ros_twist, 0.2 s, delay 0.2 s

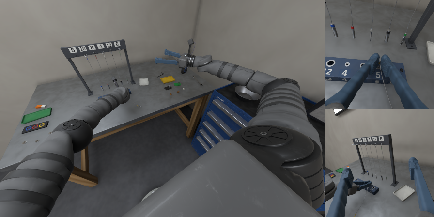R 663 -398 303, 82 57 0, 57 -82 0, 124. L 838 -130 52, 88 -14 -45, -16 -99 0, 3. Camera 88 -42 566, 58 -36 -73, -53 -85 0

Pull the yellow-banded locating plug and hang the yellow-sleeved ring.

right_twist: {linear: {x: 0.000, y: 0.000, z: 0.000}, angular: {x: 0.00, y: 0.00, z: 0.00}}
right_gripper: {position: 0.124}
left_twist: {linear: {x: -0.020, y: -0.005, z: 0.116}, angular: {x: 0.00, y: 0.00, z: -0.04}}
left_gripper: {position: 0.000}
